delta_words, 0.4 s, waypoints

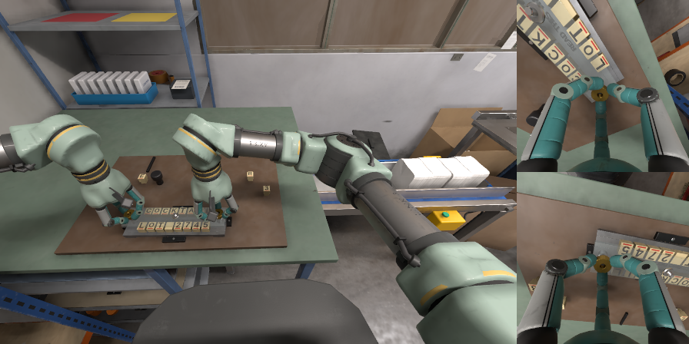R -106 462 310, 0 100 0, -95 0 31, 21, tips 0 -19 146, 15 12 146, -16 8 146. L -344 461 302, 0 100 0, -6 0 -100, 21, tips 0 16 145, 19 3 144, -15 -13 147. Base. Head -3 45. Camera 1431, 0 71 71, 100 0 0

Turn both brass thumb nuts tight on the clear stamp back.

R right 1 away 1 cw 1 close 17t500526487i476484486m528485482 L right 2 up 1 away 2 ccw 4 open 5t500505500i502494502m498500500 B500500500
